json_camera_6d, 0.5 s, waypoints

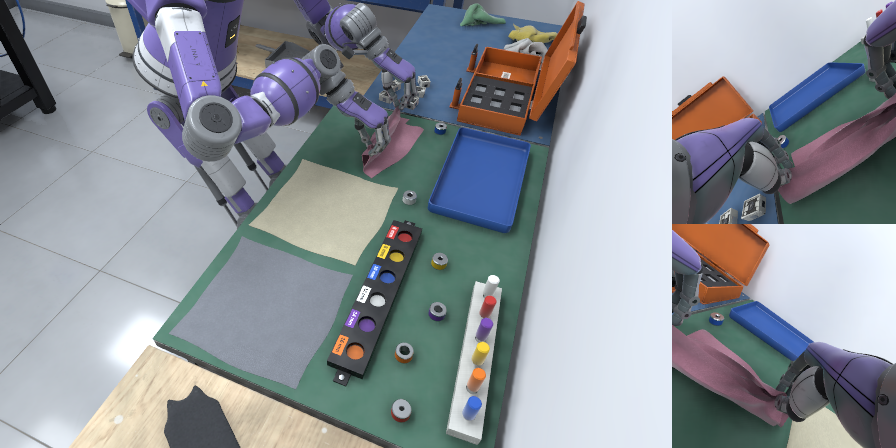R 86 -186 1090, 10 71 70, 91 21 -35, 2, tips 15 41 123, 21 57 125, 4 57 124, -12 54 122. L 162 -316 1214, 10 71 70, -91 -22 34, 0, tips 15 -45 122, 21 -58 126, 4 -56 125, -13 -52 122. Base. Camera 731, 0 -68 -73
{"right": {"position": [0.086, -0.186, 1.090], "rotation": [0.392, -0.675, 0.626, 0.915, 0.210, -0.345], "gripper": 0.002, "thumb": [0.015, 0.041, 0.123], "index": [0.021, 0.057, 0.125], "middle": [0.004, 0.057, 0.124], "ring": [-0.012, 0.054, 0.122]}, "left": {"position": [0.162, -0.316, 1.214], "rotation": [-0.395, 0.671, -0.627, -0.914, -0.216, 0.344], "gripper": 0.000, "thumb": [0.015, -0.045, 0.122], "index": [0.021, -0.058, 0.126], "middle": [0.004, -0.056, 0.125], "ring": [-0.013, -0.052, 0.122]}, "base": [0.000, 0.000, 0.000]}

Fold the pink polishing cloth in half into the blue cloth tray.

{"right": {"position": [0.061, -0.179, 1.114], "rotation": [0.392, -0.674, 0.626, 0.915, 0.211, -0.345], "gripper": 0.000, "thumb": [0.016, 0.046, 0.121], "index": [0.021, 0.053, 0.124], "middle": [0.004, 0.056, 0.124], "ring": [-0.012, 0.055, 0.122]}, "left": {"position": [0.137, -0.309, 1.238], "rotation": [-0.394, 0.670, -0.628, -0.914, -0.217, 0.342], "gripper": 0.000, "thumb": [0.016, -0.049, 0.121], "index": [0.020, -0.050, 0.123], "middle": [0.004, -0.053, 0.123], "ring": [-0.013, -0.052, 0.122]}, "base": [0.000, 0.000, 0.000]}
